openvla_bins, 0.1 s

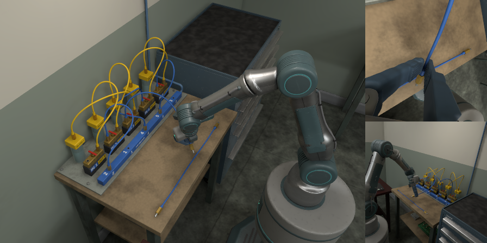R 30 76 1326, 4 37 93, 92 -39 11, 7. Base. Camera 1051, 3 -71 -70

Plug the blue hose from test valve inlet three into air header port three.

125 109 136 153 124 129 1 128 128 128
